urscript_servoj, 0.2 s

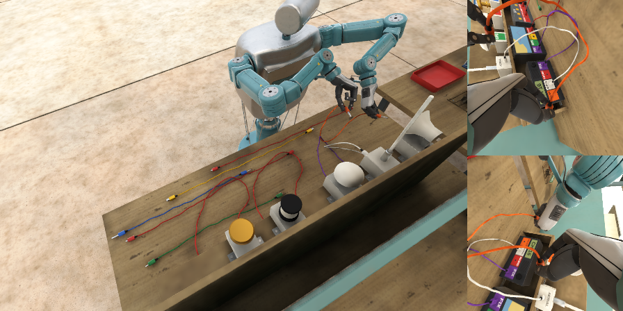R joints 110 9 -80 116 47 -92 23, 484 46 258, 65 -32 -68, 43 90 -2, 4, tips 15 33 124, 16 58 126, 7 45 63. L joints 121 55 -109 131 47 -63 16, 529 207 169, 54 44 -72, -54 84 11, 2, tips 15 -35 124, 16 -59 126, 7 -44 63. Torso joints 238. Base. Camera 942 -674 995, -54 22 -81, 47 88 -7
servoj([1.9127, 0.1587, -1.3941, 2.0327, 0.8191, -1.6134, 0.3934]) # right
rq_move(245) # right
set_thumb([0.015, 0.033, 0.124]) # right
set_index([0.016, 0.058, 0.126]) # right
set_middle([0.007, 0.045, 0.063]) # right
servoj([2.1046, 0.9576, -1.9067, 2.2918, 0.8129, -1.0946, 0.2831]) # left
rq_move(251) # left
set_thumb([0.015, -0.035, 0.124]) # left
set_index([0.016, -0.059, 0.126]) # left
set_middle([0.007, -0.044, 0.063]) # left
set_torso([0.238])
set_base([0.000, 0.000, 0.0000])

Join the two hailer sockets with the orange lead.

servoj([1.9080, 0.1228, -1.3820, 1.9863, 0.8254, -1.5551, 0.3419]) # right
rq_move(255) # right
set_thumb([0.015, 0.041, 0.122]) # right
set_index([0.017, 0.049, 0.123]) # right
set_middle([0.007, 0.045, 0.064]) # right
servoj([2.1101, 0.9667, -1.8948, 2.2605, 0.9158, -0.9992, 0.1886]) # left
rq_move(255) # left
set_thumb([0.017, -0.052, 0.118]) # left
set_index([0.019, -0.040, 0.119]) # left
